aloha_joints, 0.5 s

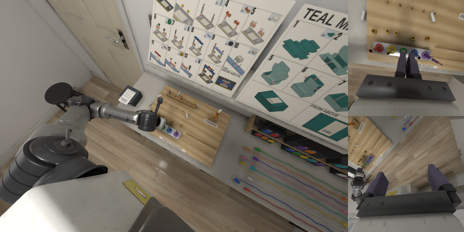R joints 114 73 -72 130 -55 115 -90, 300 -330 596, 0 0 -100, -39 -92 0, 94. L joints 18 52 -55 140 19 -94 75, 336 225 193, 42 6 -91, 14 -99 0, 6. Torso joints 550. Base. Head 37 69. Camera 205 34 813, 29 22 -93, 60 -80 0
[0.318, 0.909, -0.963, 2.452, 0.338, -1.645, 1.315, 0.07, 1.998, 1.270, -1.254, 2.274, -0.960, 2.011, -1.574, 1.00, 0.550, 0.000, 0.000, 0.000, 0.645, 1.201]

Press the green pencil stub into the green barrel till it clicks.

[0.297, 0.904, -0.975, 2.414, 0.307, -1.604, 1.310, 0.00, 1.998, 1.270, -1.254, 2.274, -0.960, 2.011, -1.574, 1.00, 0.550, 0.000, 0.000, 0.000, 0.644, 1.200]
